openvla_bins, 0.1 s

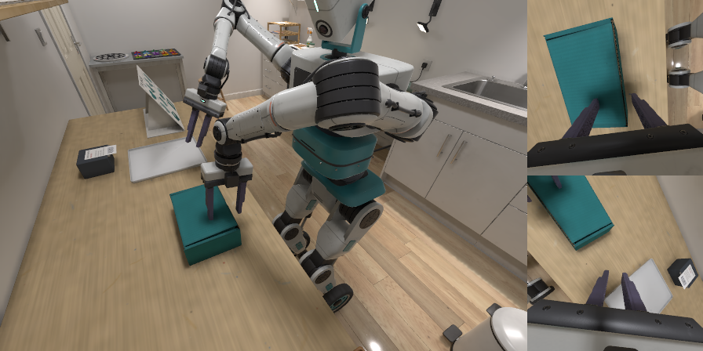R -247 -122 843, -38 83 41, -90 -43 2, 30. L -115 107 704, -13 82 56, 89 -15 43, 76. Base. Camera 1404, 0 -79 -61

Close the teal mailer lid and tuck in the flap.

128 128 128 128 128 128 60 128 131 130 128 128 128 151 128 128 128
